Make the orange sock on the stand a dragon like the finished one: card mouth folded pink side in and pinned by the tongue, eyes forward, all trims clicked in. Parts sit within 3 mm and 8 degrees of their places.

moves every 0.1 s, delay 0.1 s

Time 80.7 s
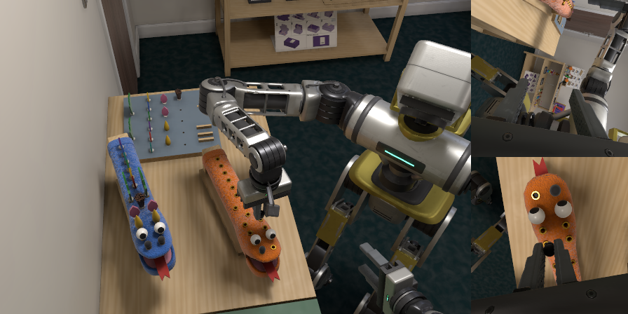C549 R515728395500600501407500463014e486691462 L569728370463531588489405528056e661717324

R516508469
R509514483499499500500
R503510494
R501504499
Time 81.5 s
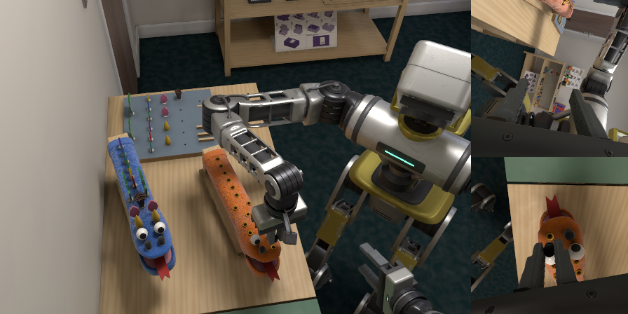C549 R521732383500600499408500461014e489692447 L569728370463531588489405528056e661717324

R500518501
R500515501500500500500
R500516500
R500518500
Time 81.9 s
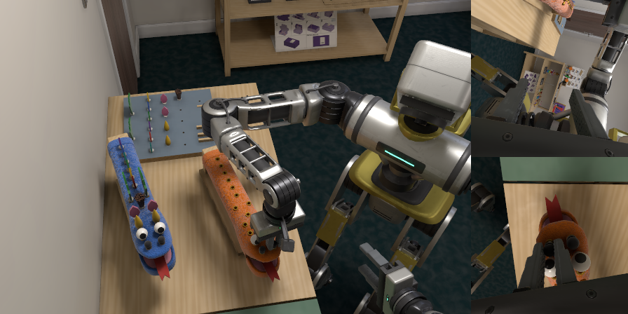C549 R521739384500600500407500462014e488695447 L569728370463531588489405528056e661717324

R500514500
R500513500
R500506500
R500500500
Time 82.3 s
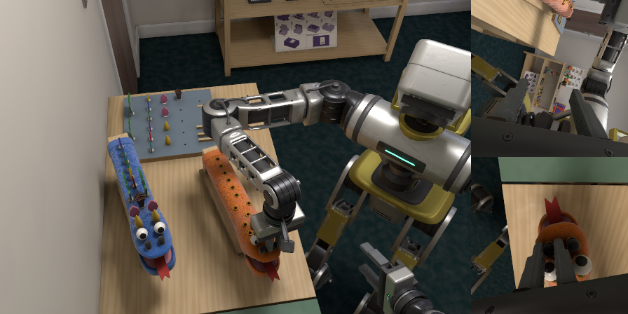C549 R521740384500600499407500462014e488696447 L569728371463531588489405528056e661717324

R500498500
hold
hold
hold
R500499500500500500510
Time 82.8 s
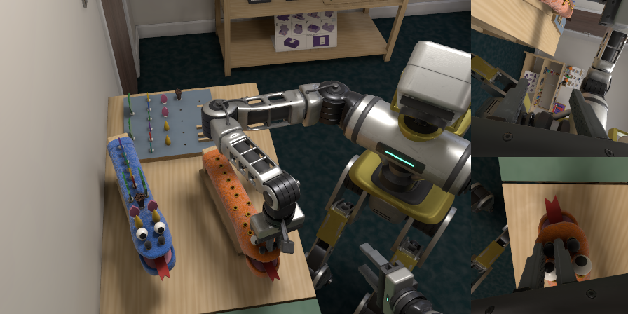C549 R521740384500600500407500462014e488696447 L569728370463531588489405528056e661717324

R500500500500500500508
R500500500
R500497500
R500486500
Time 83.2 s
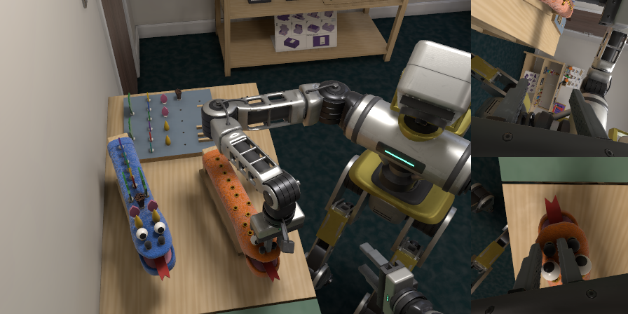C549 R521740384500600500407500462022e488696447 L569728370463531588489405528056e661717324

R499476502
R492470512
R482471525500501500500e496479529
R475479536500502500500e495482543
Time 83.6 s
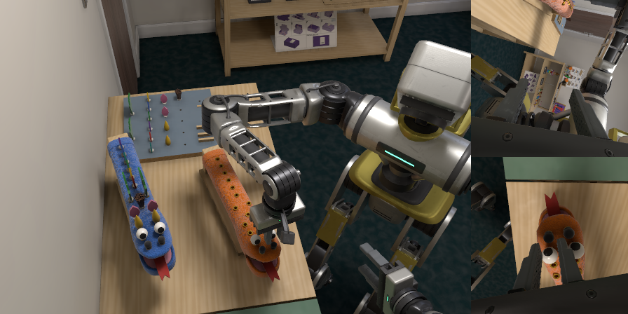C549 R520731386500600500408500462022e488692449 L569728370463530588489405528056e661717324

R472487541500502500500e496493548
R470493543501502500500
R470497543501503500500
R470502543500503500500
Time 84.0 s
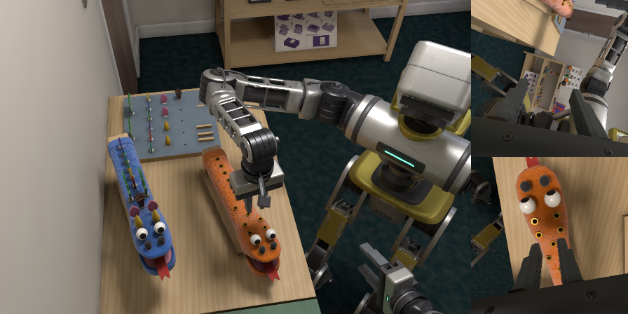C549 R508724403500600500406500465022e487688469 L569728370463530588489405528056e661717324

R470507542500502500500 L500500500
R470511542501502500500
R471515541501503500500
R472517541500503500500
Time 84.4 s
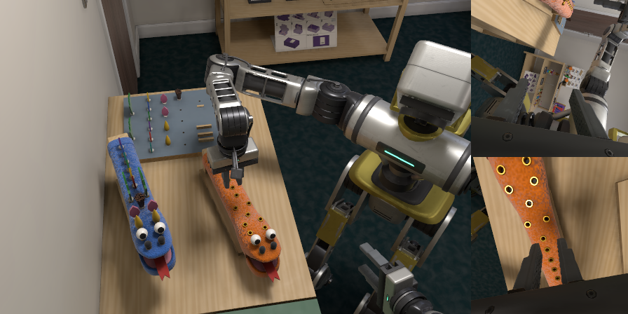C549 R495726422500600500405500468022e490693491 L569728370463530588489405528056e661717324

R472517541500503500500
R471517541501503500500
R471517540501503500500
R472517540500503500500
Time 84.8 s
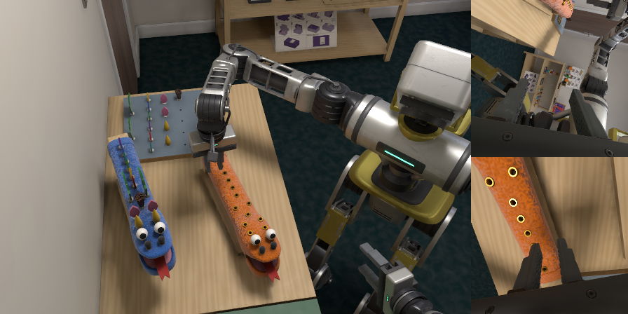C549 R483734440501600500404501473022e499698508 L569728370463531588489405528056e661717324

R472517541500503501500
R471517541500503501500
R471517540500503500500
R471517540
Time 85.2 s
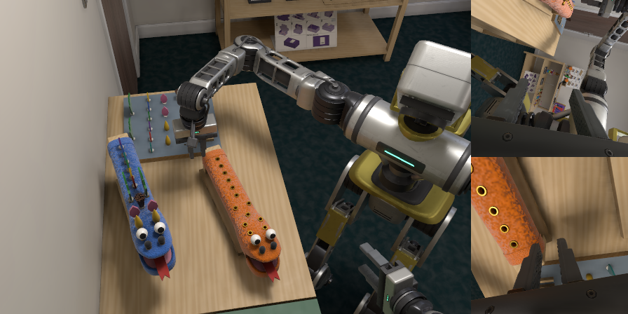C549 R470741459500600500403500477022e508699519 L569728370463531588489405528056e661717324

R471517541500502501500e510503509 Le499500500
R472517541500503501500e508504507
R472517540500503500500
R472517539501502500500
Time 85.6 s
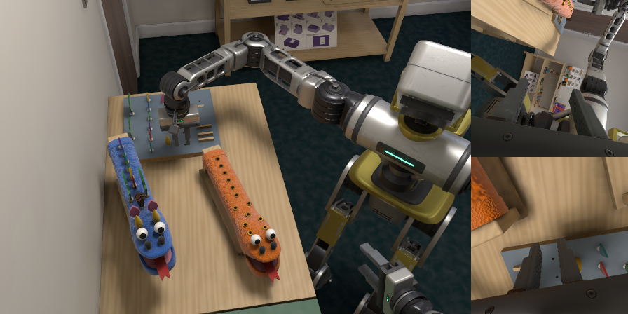C549 R458749477500600499402500481022e513700523 L569728370463531588489405528056e661717324

R473515537501502501500
R479512531
R484509522
R491505511
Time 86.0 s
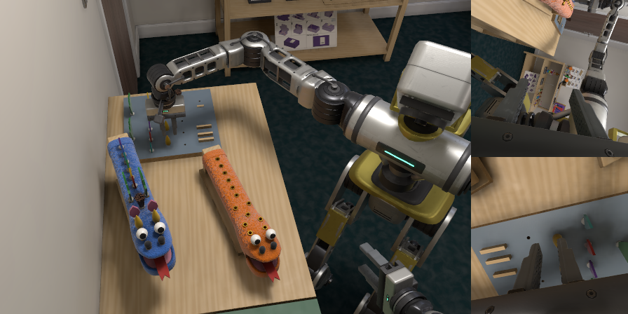C549 R447756493501600500401501484022e513699523 L569728370463531588489405528056e661717324

R497502503500501500500
hold
hold
hold
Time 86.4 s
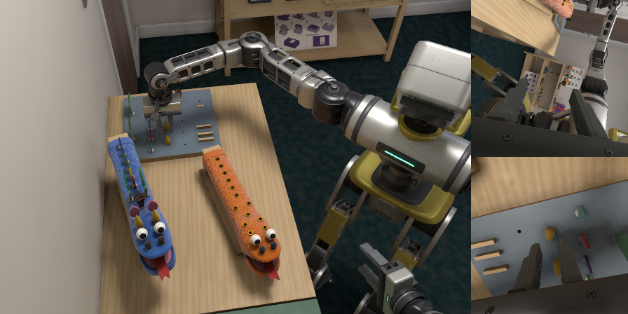C549 R445757496501600500401501484022e512699522 L569728370463531588489405528056e661717324

R500515500500499500505
R500530499
R500532499
R500526500500500501500
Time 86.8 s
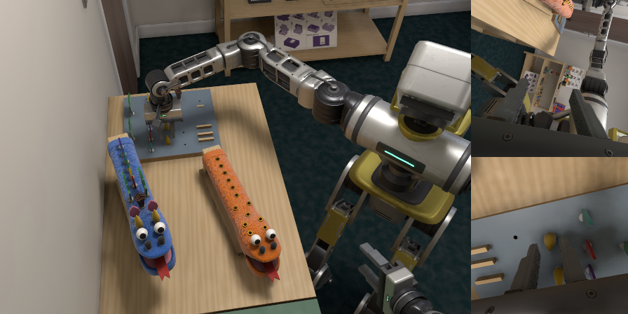C549 R445766496501600500401501484027e511699522 L569728370463531588489405528056e661717324

R500515500
R500505500
hold
R500500500
R500500500500500500473
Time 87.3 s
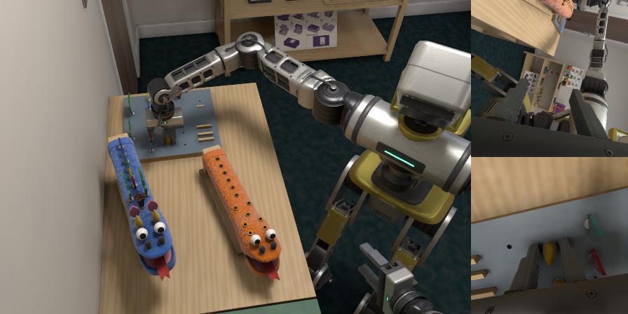C549 R445771496500600500401500483027e510699521 L569728370463531588489405528056e661717324

hold
hold
hold
R500498500
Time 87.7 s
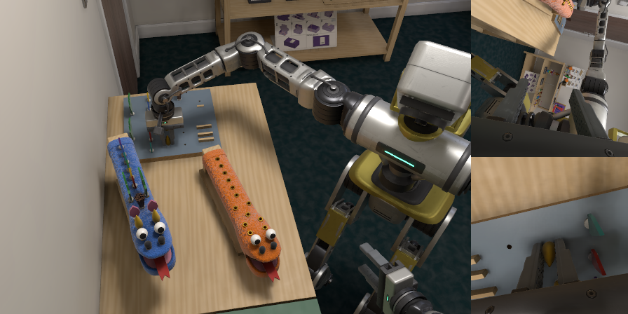C549 R445771496500600500401500483016e510699521 L569728370463531588489405528056e661717324

R500492500e502503503
R501484498 Le499496499
R506479487
R511478474500499500500
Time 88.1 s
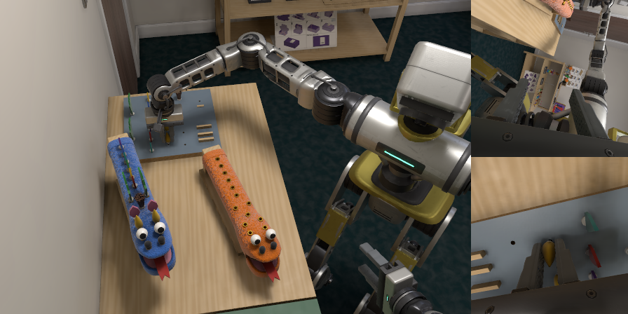C549 R445766495500600500401500484016e511699522 L569727370463531588489405528056e661717324

R515481464500498500500
R518484457500498499500e496502497
R519486455500497499500e491503493
R519486454500497500500e490501491
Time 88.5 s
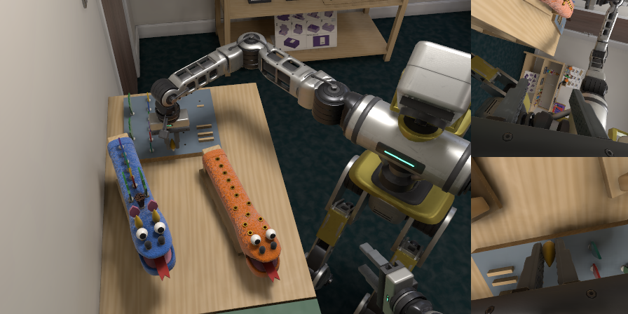C549 R452758478500600500402500481016e511699521 L569728370463531588488405528056e661716324

R520486455499497500500e488499488
R520486455499497500500e486500485
R520486455500497499500
R520486455500497499500
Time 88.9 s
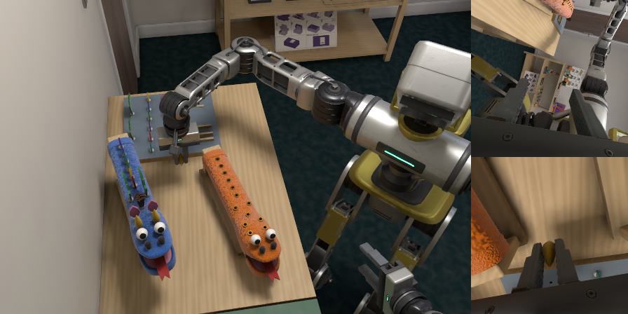C549 R460752458499600500403499476016e506699516 L569728370463531588488405528056e661716324

R522486457500497500500
R525486458500497500500
R528486459500497500500
R530487461500497500500
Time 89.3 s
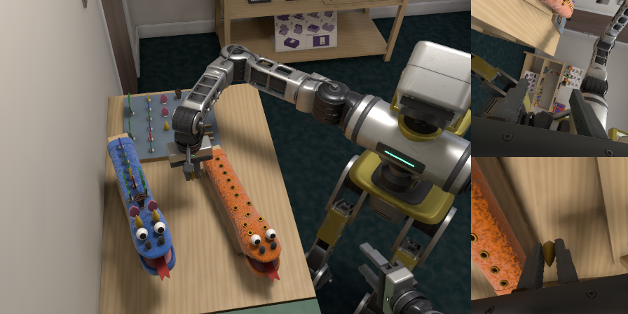C549 R470746439500600500404500472016e498699507 L569728370463531588489405528056e661716324

R531488462499497500500e487494473
R532488462499497500500e488492471
R533488463500497499500e487493466
R532487463500498499500e489492464
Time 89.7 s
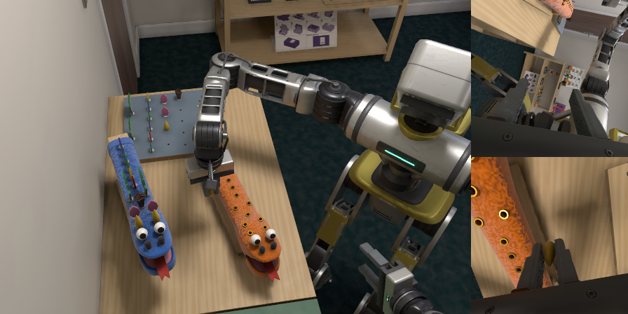C549 R484740422499600500405499468016e492697495 L569728370463531588489405528056e661716324

R532487463500498500500e490493461
R532487463500497500500e492493460
R531488463e495491457
R529489465499498500500e498491460
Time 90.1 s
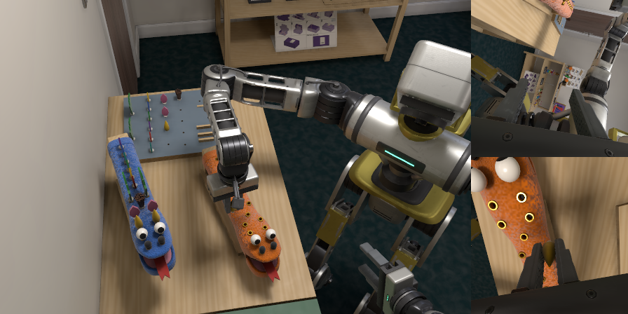C549 R498734405500600501407500464016e487693478 L569727370463531588489405528056e661716324

R524491472499498500500
R517493480
R509496489
hold
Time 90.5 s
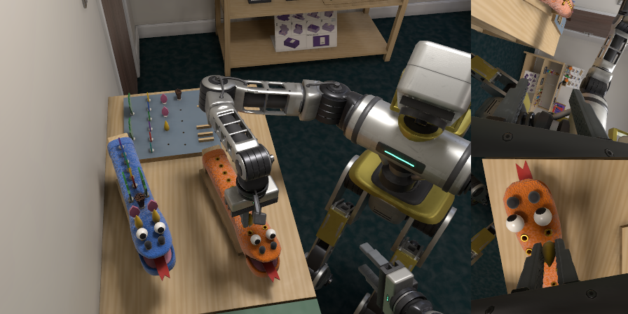C549 R507731394500600500407500462016e487690463 L569728370463531588489405528056e661716324

hold
hold
R499510501501499500500
R499520501501498500500
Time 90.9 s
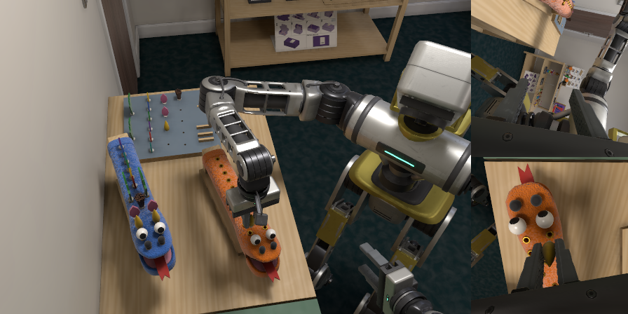C549 R507731394500600500407500462016e487690462 L569728370463531588489405528056e661716324

R499521501
R500516500
R500517500
R500518500
